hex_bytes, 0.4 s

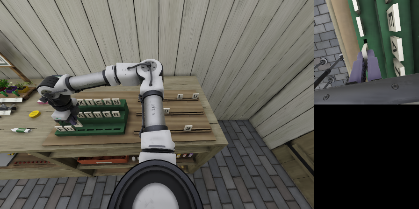R -425 472 311, -19 98 -1, -4 0 100, 6. Base. Camera 596, 0 74 67, 100 0 0

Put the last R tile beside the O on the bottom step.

7FE7E18D3800800800FFF800800800
